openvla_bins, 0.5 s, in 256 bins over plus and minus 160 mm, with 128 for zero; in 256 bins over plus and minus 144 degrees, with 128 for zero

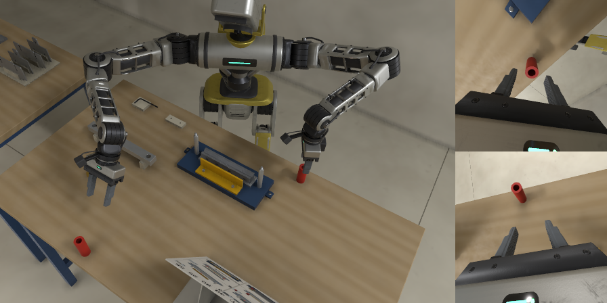R -382 135 1172, -29 89 36, -85 -41 33, 56. L 256 36 1296, -1 64 77, 6 -77 64, 56. Base. Camera 1119, 1 -64 -77

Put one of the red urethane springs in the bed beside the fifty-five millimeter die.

97 192 96 119 112 114 131 128 128 128 128 128 128 131 128 128 128
